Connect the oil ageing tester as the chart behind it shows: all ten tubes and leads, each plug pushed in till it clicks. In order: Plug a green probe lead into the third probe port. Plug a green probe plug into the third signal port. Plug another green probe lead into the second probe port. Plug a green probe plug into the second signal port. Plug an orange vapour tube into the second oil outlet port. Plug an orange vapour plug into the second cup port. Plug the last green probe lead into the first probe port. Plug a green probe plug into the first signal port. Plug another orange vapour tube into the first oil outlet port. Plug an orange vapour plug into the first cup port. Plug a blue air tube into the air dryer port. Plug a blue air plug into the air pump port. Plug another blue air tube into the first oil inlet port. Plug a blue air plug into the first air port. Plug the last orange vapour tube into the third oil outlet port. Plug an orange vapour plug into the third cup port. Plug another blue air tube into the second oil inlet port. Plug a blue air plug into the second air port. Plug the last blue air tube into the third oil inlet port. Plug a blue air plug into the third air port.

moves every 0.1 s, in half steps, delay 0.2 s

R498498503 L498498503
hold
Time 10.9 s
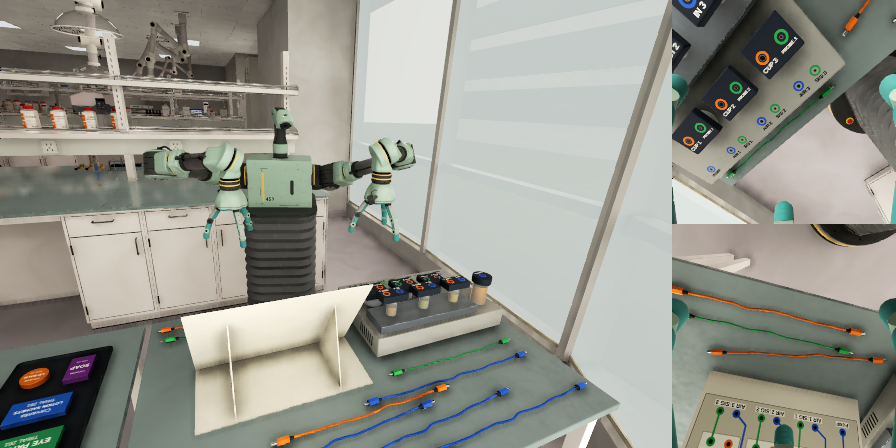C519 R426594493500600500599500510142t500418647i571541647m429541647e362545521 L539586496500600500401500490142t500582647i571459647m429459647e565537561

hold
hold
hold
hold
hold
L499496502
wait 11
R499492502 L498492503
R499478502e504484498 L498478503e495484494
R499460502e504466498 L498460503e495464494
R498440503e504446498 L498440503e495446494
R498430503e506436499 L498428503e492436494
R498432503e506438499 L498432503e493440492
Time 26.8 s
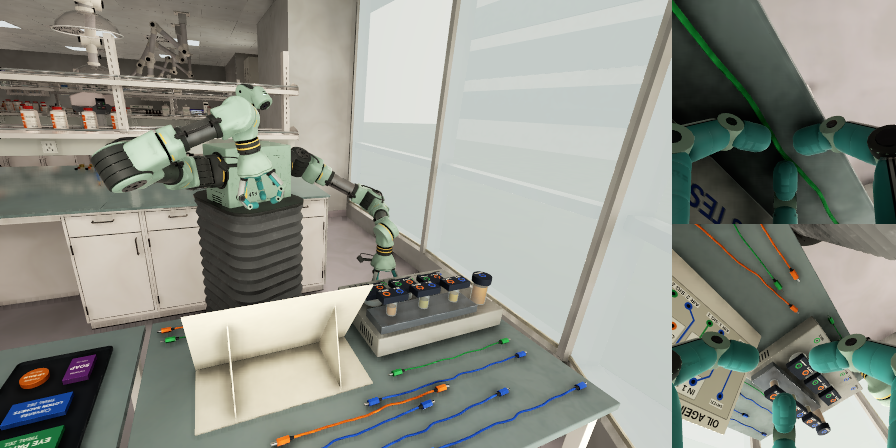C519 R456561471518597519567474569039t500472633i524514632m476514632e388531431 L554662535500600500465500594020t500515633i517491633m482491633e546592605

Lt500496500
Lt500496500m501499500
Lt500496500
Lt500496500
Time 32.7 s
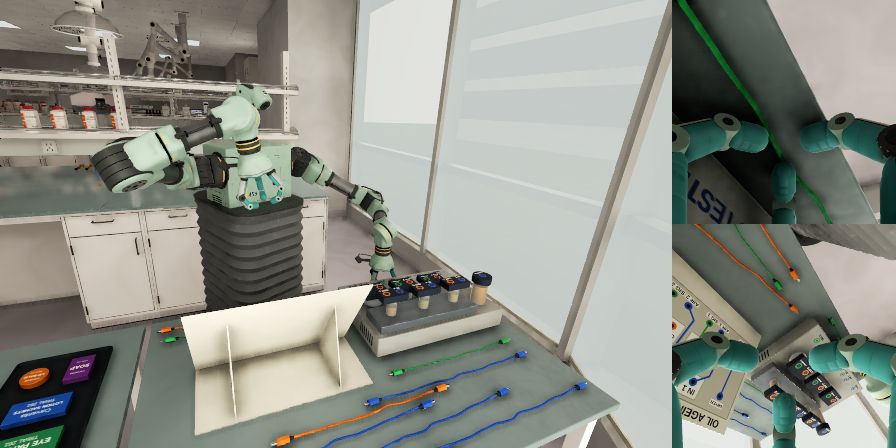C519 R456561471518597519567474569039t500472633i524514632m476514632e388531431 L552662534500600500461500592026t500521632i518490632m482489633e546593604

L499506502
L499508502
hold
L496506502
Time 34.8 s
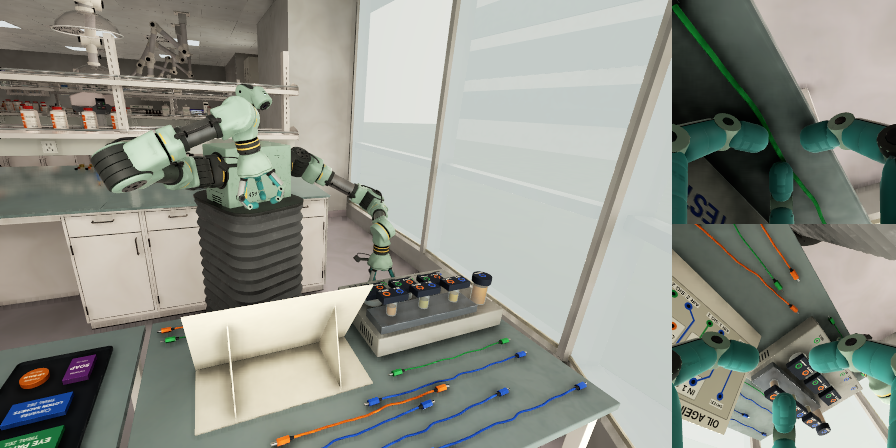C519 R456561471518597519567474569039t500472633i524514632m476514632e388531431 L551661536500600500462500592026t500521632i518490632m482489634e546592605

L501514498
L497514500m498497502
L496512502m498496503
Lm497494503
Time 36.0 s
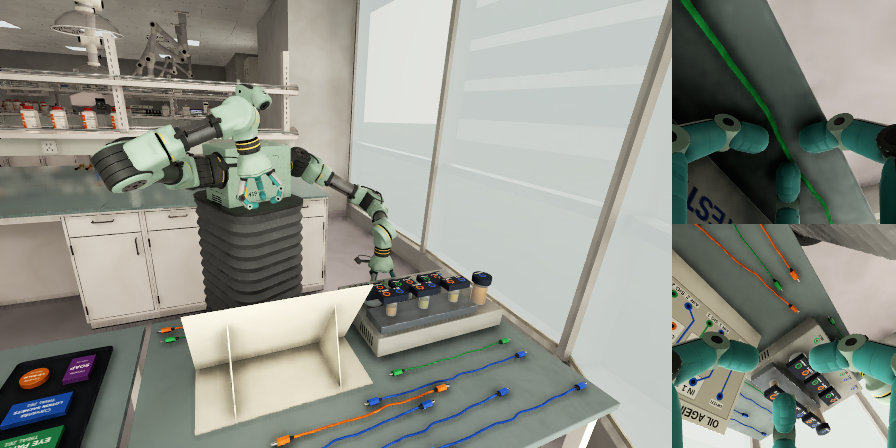C519 R456561471518597519567474569039t500472633i524514632m476514632e388531431 L551662534500600500461500592025t500521633i518490632m482491632e546593604

L497502500
L499508502
Lm496496503
L499508502m496497503
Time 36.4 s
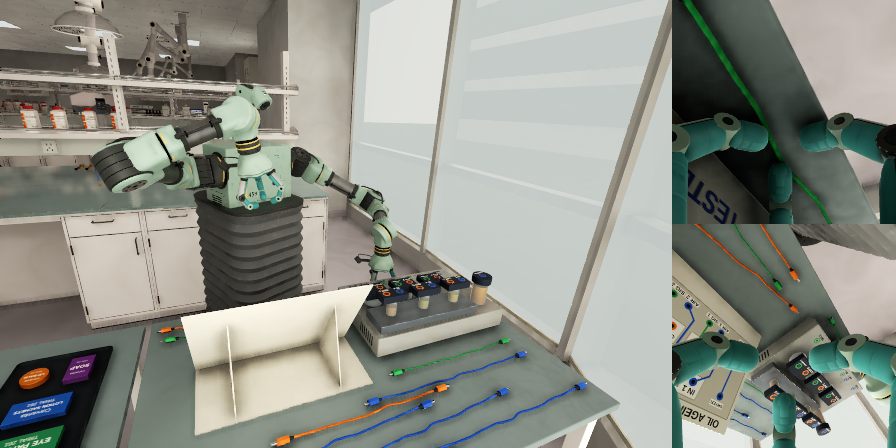C519 R456561471518597519567474569039t500472633i524514632m476514632e388531431 L551662534500600500461500592028t500521633i519490633m482486634e546593604

Lm496498504
hold
Lm496499504
hold
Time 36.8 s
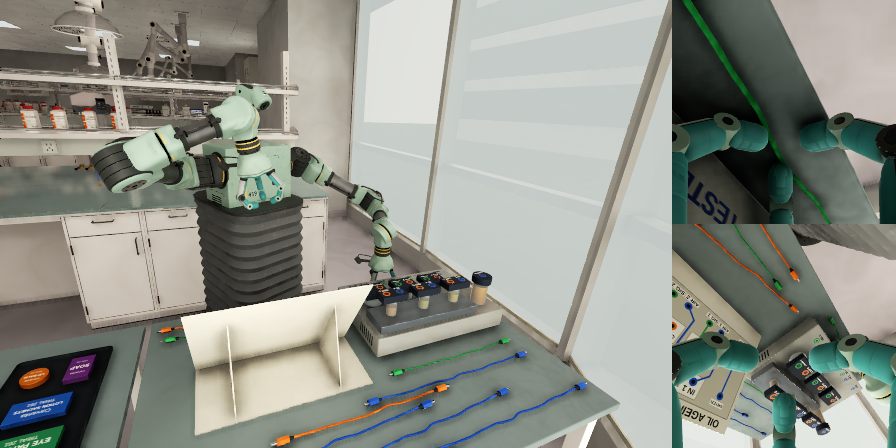C519 R456561471518597519567474569039t500472633i524514632m476514632e388531431 L552662534500600500461501592027t500521633i519490633m482487633e546593604

L495506506m495499504
L493506512
L491506518m495499504
L490506523m496500503
L490506523m496502503
L491502518m496504503
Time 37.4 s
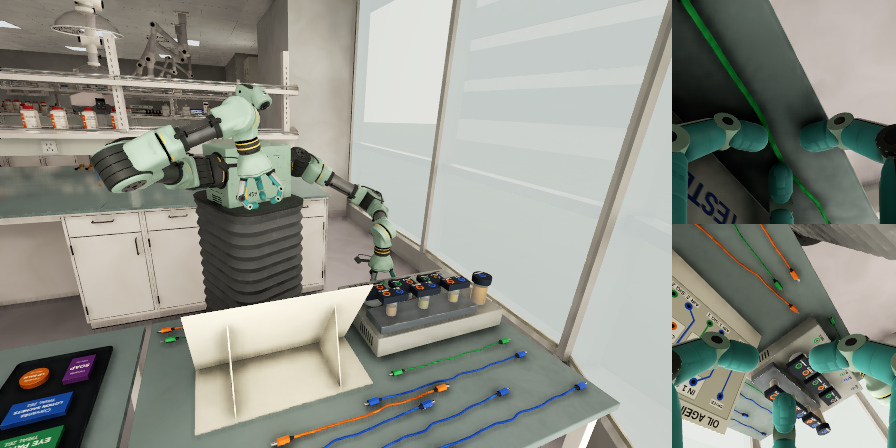C519 R456561471518597519567474569039t500472633i524514632m476514632e388531431 L551662534501600499462501592028t500521633i519490633m482485633e546593605

L495494514
L495482509m496505502
L500476500m497504502
L504478488m498503500
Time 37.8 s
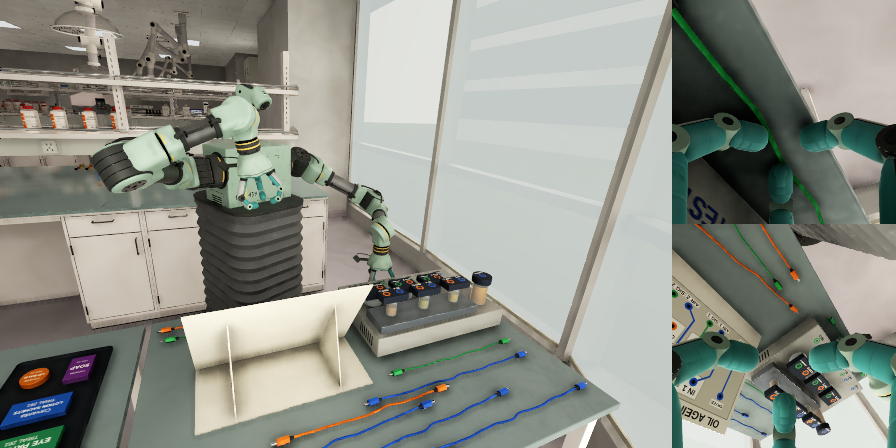C519 R456561471518597519567474569039t500472633i524514632m476514632e388531431 L550661537500600500461500592028t500521633i519490633m480489635e546592607

L505486484m503500498
L503494487
Lm503499498
Lm502499499
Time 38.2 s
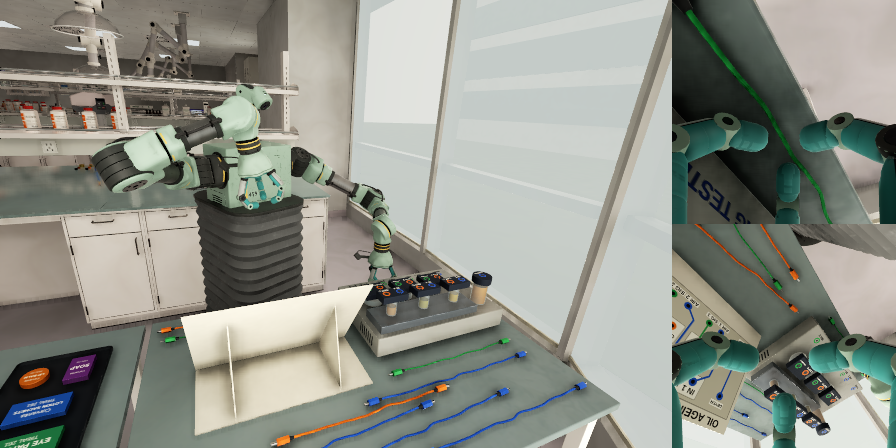C519 R456561471518597519567474569039t500472633i524514632m476514632e388531431 L551659535500600500461500592027t500521633i519490633m479491634e546591605

hold
hold
L502502501
L503506502
L505514504
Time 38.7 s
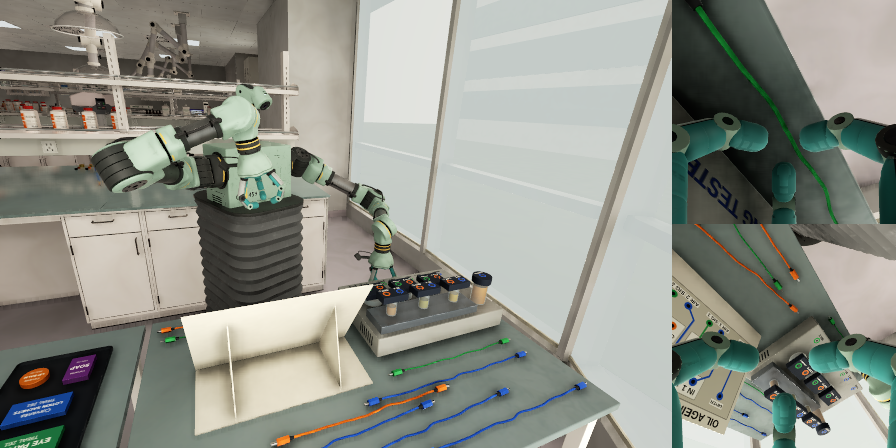C519 R456561471518597519567474569039t500472633i524514632m476514632e388531431 L551659535500600500461500592026t500521633i519490633m482489633e546591605

L505518504
L505518504
L502514501
L500508503
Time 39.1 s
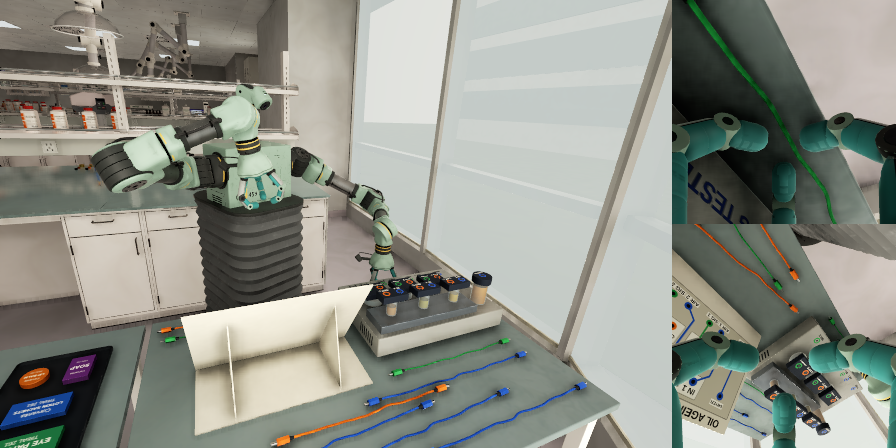C519 R456561471518597519567474569039t500472633i524514632m476514632e388531431 L552661535500600500461500592026t500521633i519490633m482489633e546592605

hold
hold
Lt500496500i496502500m504502500
Lt500495500i495502500m504503500
Li495502500m504503500
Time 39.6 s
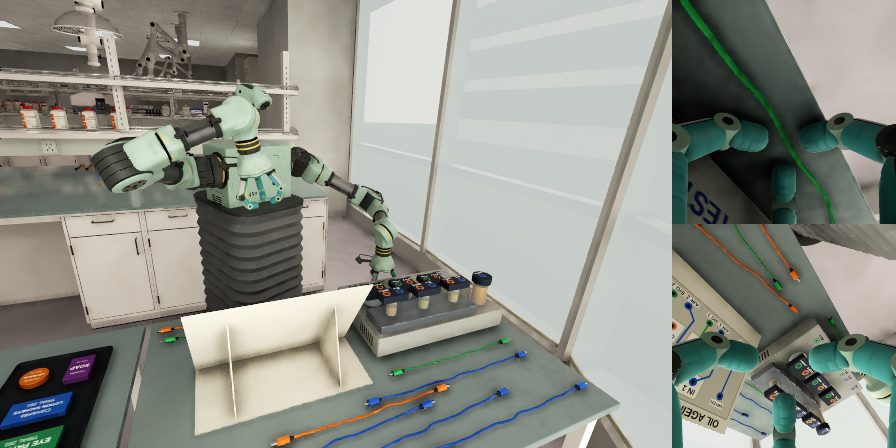C519 R456561471518597519567474569039t500472633i524514632m476514632e388531431 L552662535500600500461500592026t500521633i519490633m482489633e546593605

Lt500496500i496502500m504503500
Lt500496500i496503500m504502500
Li496503500m504502500
Lt500496500i496502500m504502500
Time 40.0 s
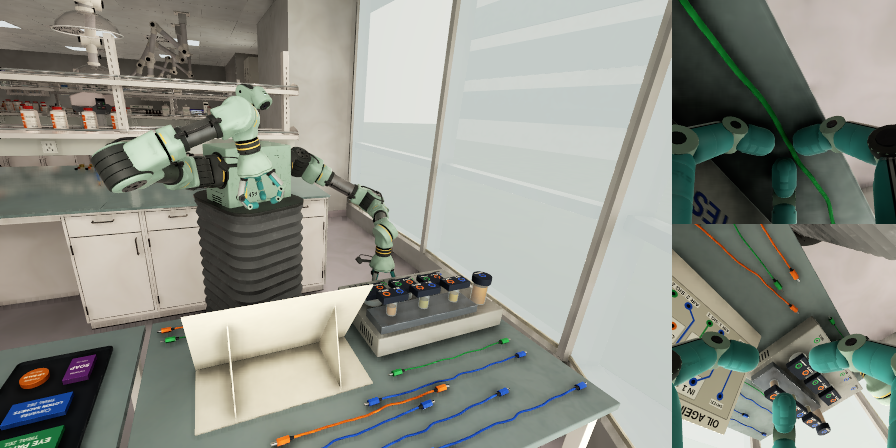C519 R456561471518597519567474569039t500472633i524514632m476514632e388531431 L552662535500600500461500592013t500515632i513492632m487493632e546593605

Lt500496500i496502500m504502500
Lt500496500i496502500m504502500
Lt500496501i496502501m504502501
Lt500496500i496502500m504502500
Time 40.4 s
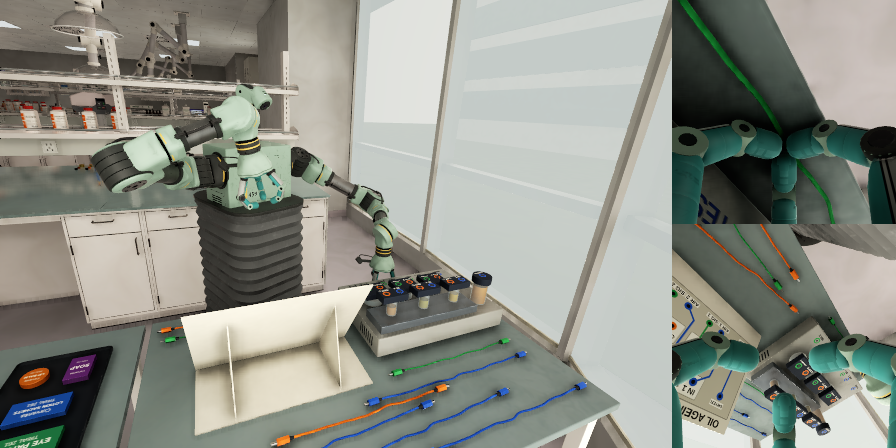C519 R456561471518597519567474569039t500472633i524514632m476514632e388531431 L552663535500600500461500592003t500510632i508495632m492495632e546593605

Lt500495500i495503500m501500500
Lt500499499i497502499
Lt500492494i490506492m510506492
Lt500486489i483510484m518511484
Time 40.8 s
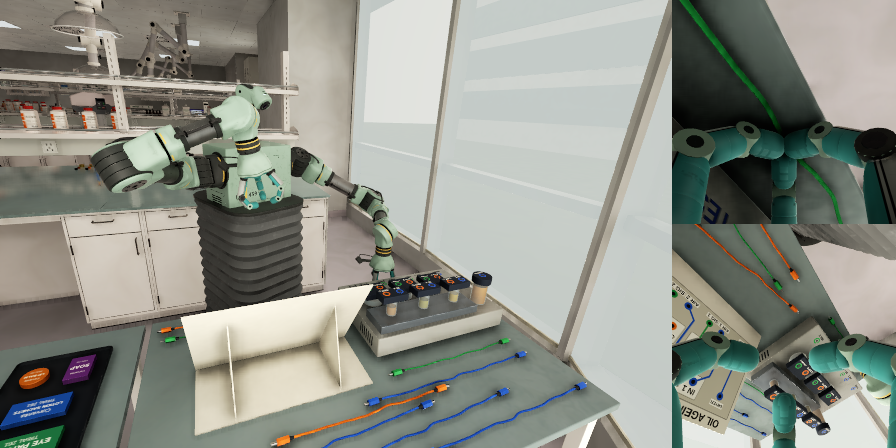C519 R456561471518597519567474569039t500472633i524514632m476514632e388531431 L552662535500600500461500592001t500508634i507496634m492495634e546593605

Lt500481484i477513476m523513477
Lt500482485
Li478513477
hold
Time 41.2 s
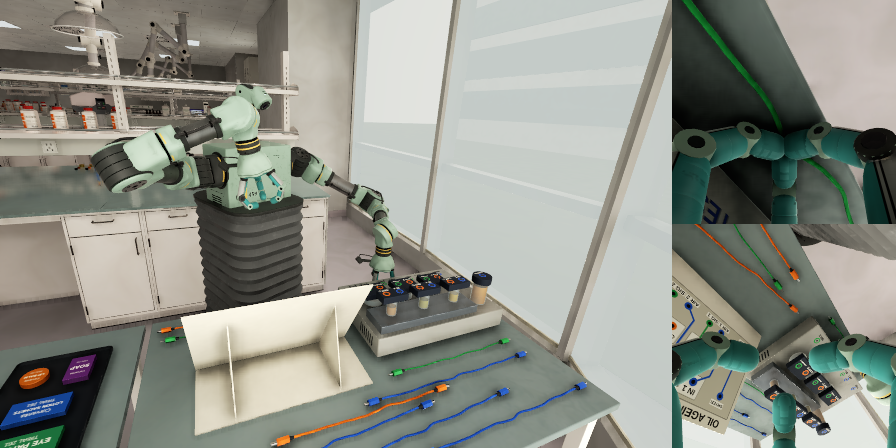C519 R456561471518597519567474569039t500472633i524514632m476514632e388531431 L552662535500600500461500592000t500507633i506496633m494496633e546593605

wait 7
L499494502
L499484502
L499462502
L499438502
L499412502
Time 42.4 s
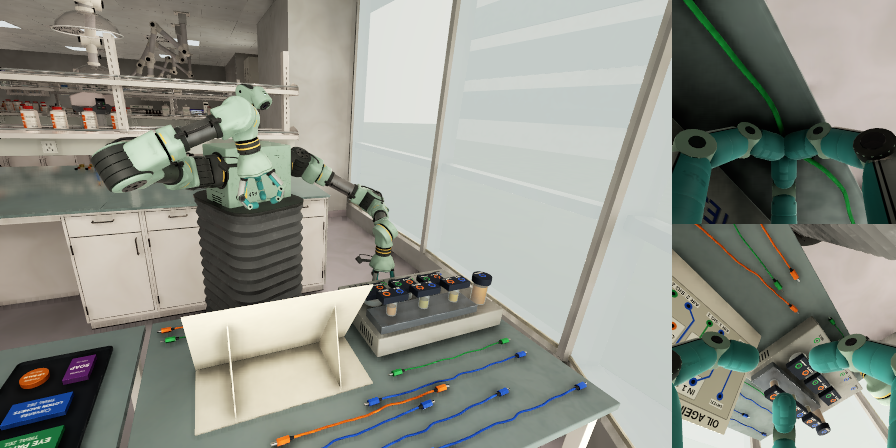C519 R456561471518597519567474569039t500472633i524514632m476514632e388531431 L552661535500600500461500592000t500507633i506496633m494496633e546592605

L497392500500502500500
L497382500500510500500
L497382500500520500500
L497388500500532500500
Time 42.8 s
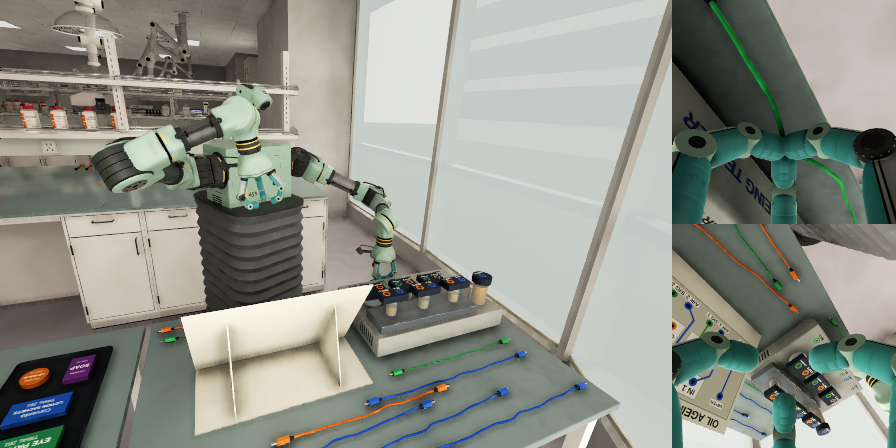C519 R456561471518597519567474569039t500472633i524514632m476514632e388531431 L553648535500600500462500592000t500507633i506496633m494496633e549584606

L499396502500542500500
L499400502500546500500
L499402502502550501500
R498498503 L499402502502550501500
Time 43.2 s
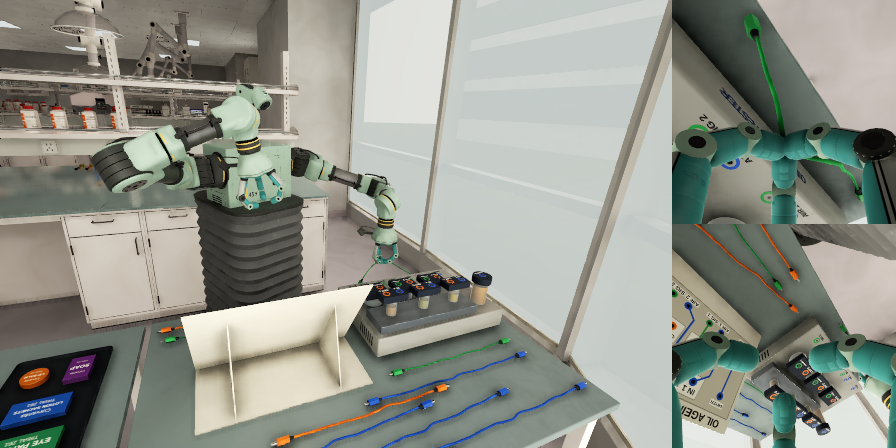C519 R456561471518597519567474569039t500472633i524514632m476514632e388531431 L552629535500600499482501598000t500507633i506496633m494496633e553574606

L499402502500550500500
L499404502500548500500
L497404500500546500500
L497410500500540500500
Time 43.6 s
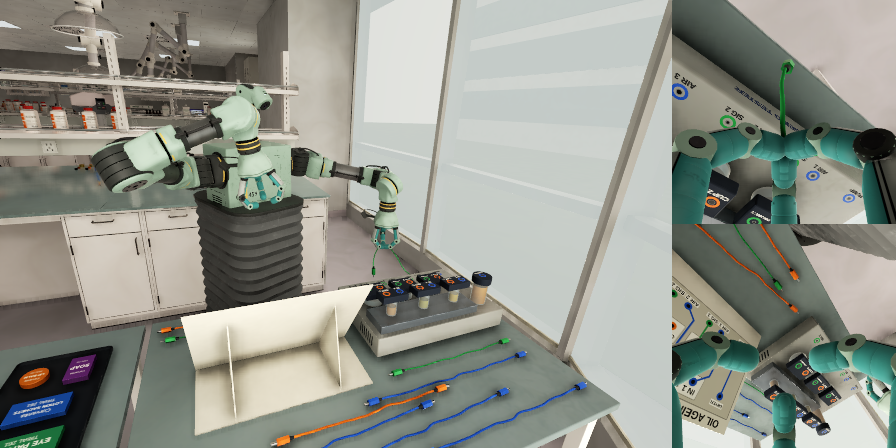C519 R456561471518597519567474569039t500472633i524514632m476514632e388531431 L553615535500600500506500600000t500507633i505496633m494496633e555563605

L496418502500530500500
L498436503500518500500
L499454502
L499474502
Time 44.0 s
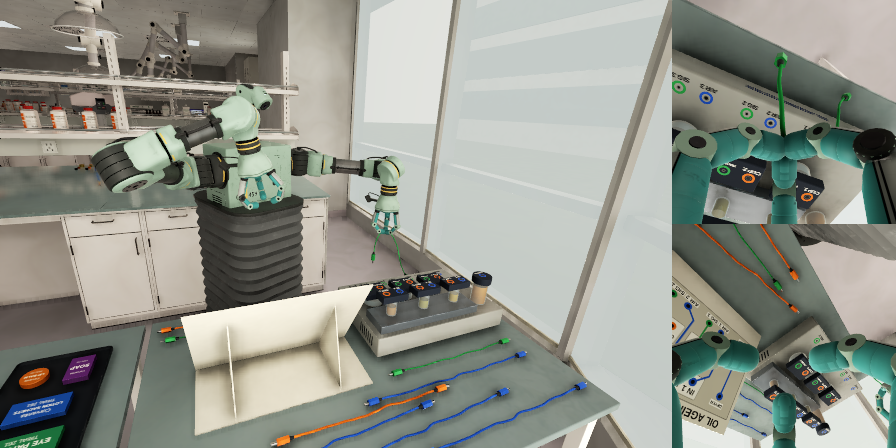C519 R456561471518597519567474569039t500472633i524514632m476514632e388531431 L552600535500600500528501596000t500507633i505496633m493497633e556554604

hold
hold
hold
hold
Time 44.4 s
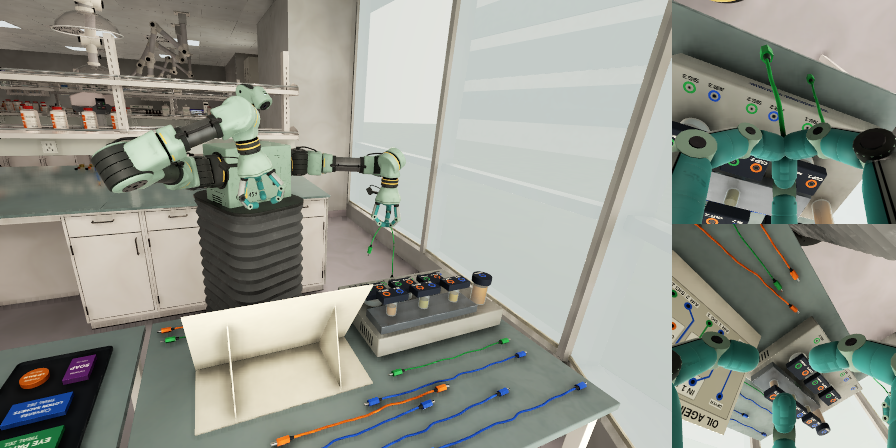C519 R456561471518597519567474569039t500472633i524514632m476514632e388531431 L552597535500600500529500596000t500507633i505496633m493497633e556552604

hold
hold
hold
hold
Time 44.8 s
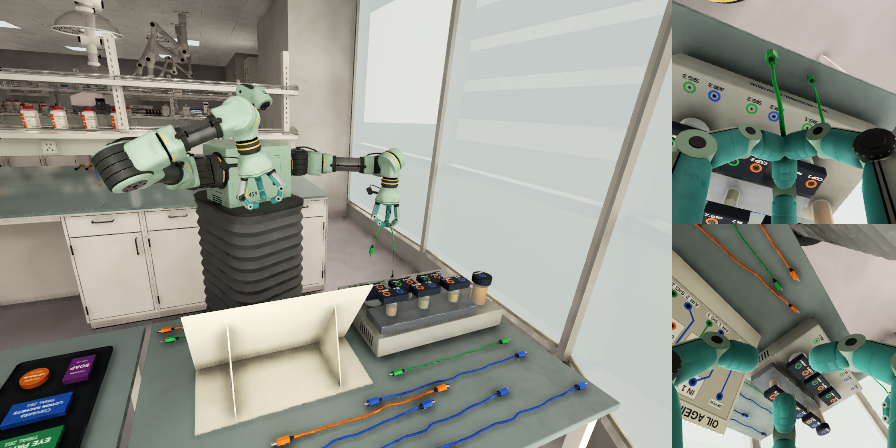C519 R456561471518597519567474569039t500472633i524514632m476514632e388531431 L552597535500600500529500596000t500507633i505496633m493497633e556552604

hold
hold
hold
hold
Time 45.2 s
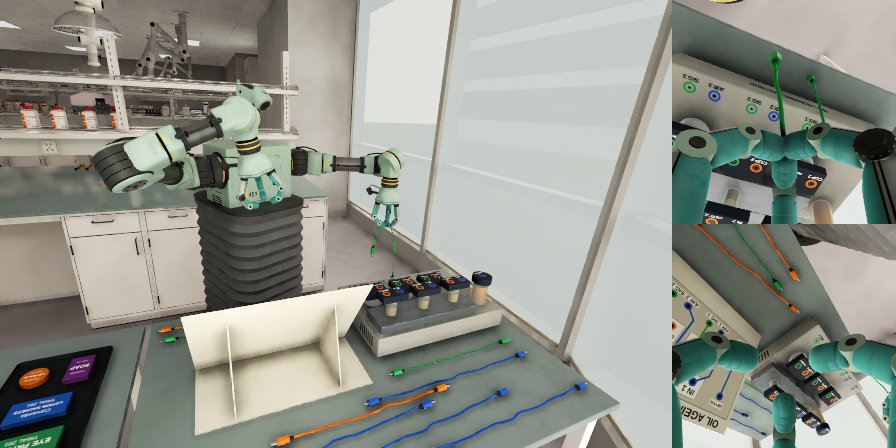C519 R456561471518597519567474569039t500472633i524514632m476514632e388531431 L553597535500600500529500596000t500507633i505496633m493497633e556552604

hold
hold
hold
R509500505501502498500 L499484502500502500500
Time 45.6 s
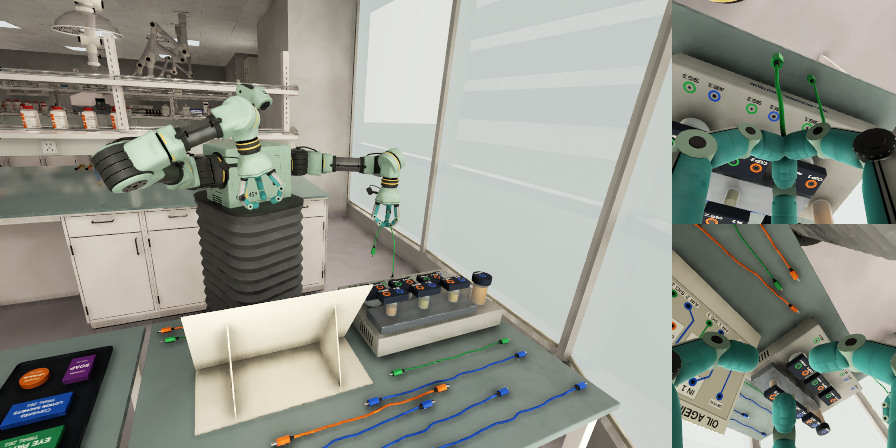C519 R456561471518597519567474569039t500472633i524514632m476514632e388531431 L552597535500600500529500596000t500507633i505496633m493497633e556553604

R527504508504504495500 L497470500500504500500
R557508514506510492500 L496458499499508502500
R583514521507514488500 L492450494495512504500
R605518525509520485500 L484432488492516507500
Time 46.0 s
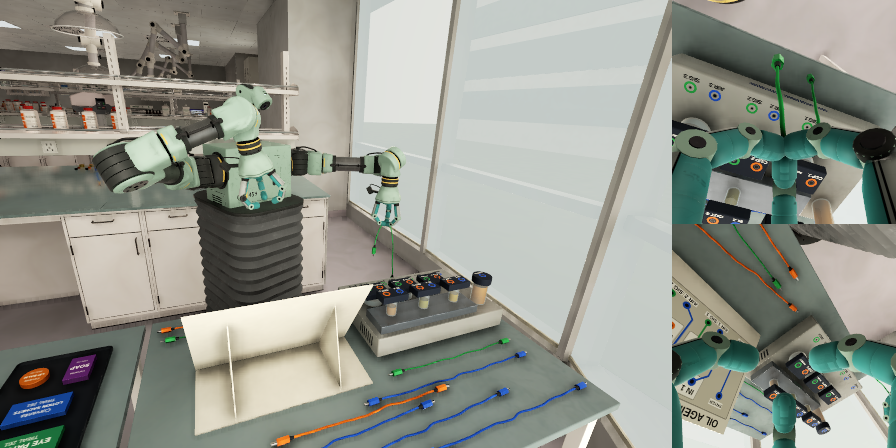C519 R458561472519596519568473568040t500472633i524514632m476514632e390532431 L552595535500600500530500595000t500507633i505496633m493497633e556550604

R615520528511522483500 L477410480490520507500
R618522530513522483500 L468386470488526509500
R616522529513522483500 L459372461487530510500m522512478
R616522529512522481500 L449366451486536512500
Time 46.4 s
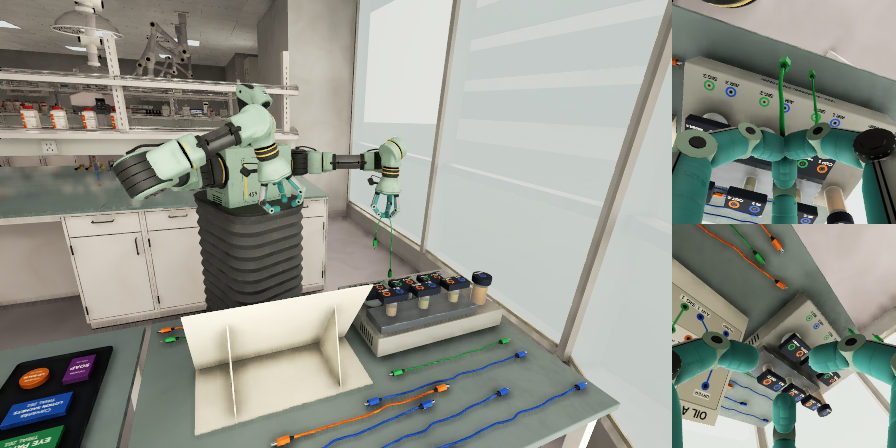C519 R478565476530593522573463558040t500472633i524514632m476514632e404537431 L550582532495600495540506591000t500507633i505496633m493497633e556544602

R618520527512522481500 L440370444485538513500
R615520528511522483500 L430380434482542517500
R609520526511520483500 L422390425481544515500
R587516521508516486500 L418398419479544517500
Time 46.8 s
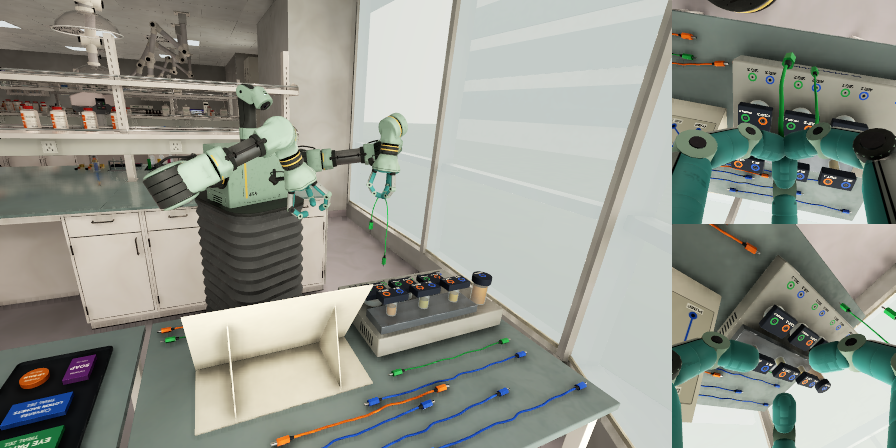C519 R495568480540589524575454548040t500472633i524514632m476514632e417543434 L543564524488599490555515582000t500507633i505496633m493497633e554533593

R563510516506512489500 L417398418481544515500
R533504510 L421392422483540515500
R514500505 L425386427485538513500
L435396437486532512500
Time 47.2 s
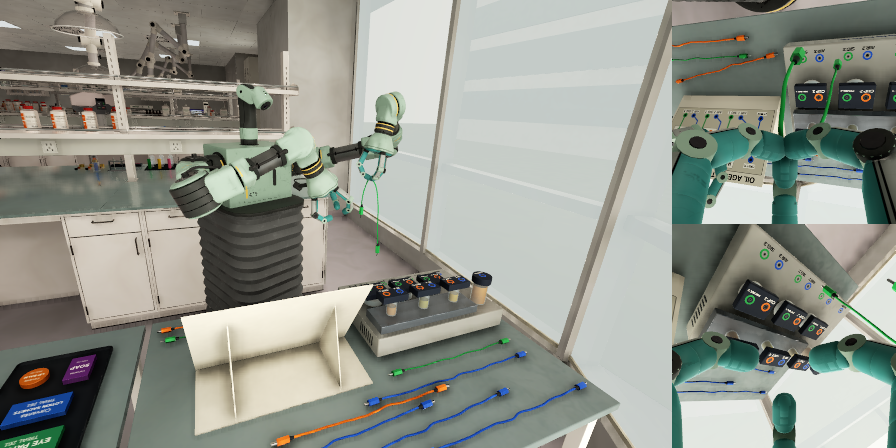C519 R510571483547585524575447539040t500472633i524514632m476514632e425547437 L530547511476596484571529564000t500507633i505496633m493497633e550525579

R497498500501500498500 L443412446487528510500
L455436457488522509500
L464454468491516505500
L474468478494512505500
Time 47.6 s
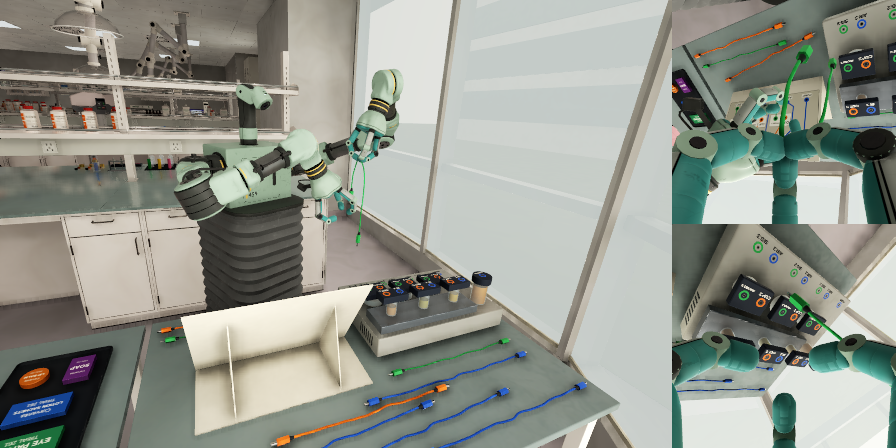C519 R511571484549584524575446538040t500472633i524514632m476514632e426548437 L519530500466592482580539547000t500507633i505496633m493497633e543515569

L483476487
R498496503 L489484494496504502500
L494490498497502500500
hold
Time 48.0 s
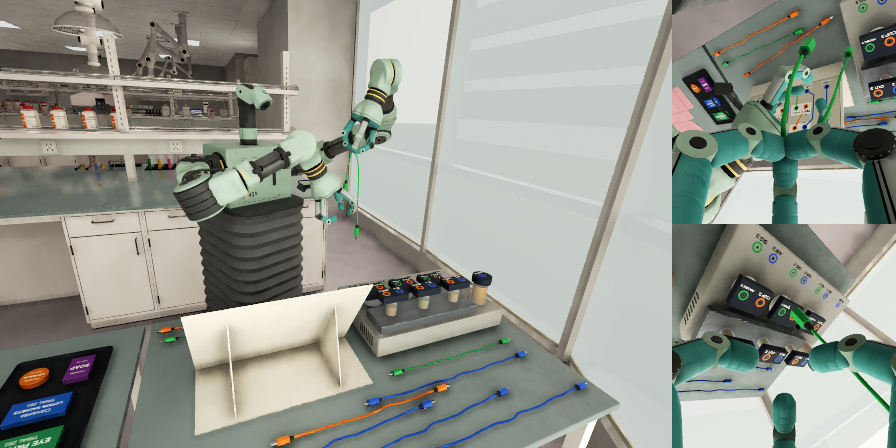C519 R511571483549584525575446538040t500472633i524514632m476514632e426548437 L516526497463591482581542541000t500507633i505496633m493497633e540512565

hold
L498498503
hold
hold
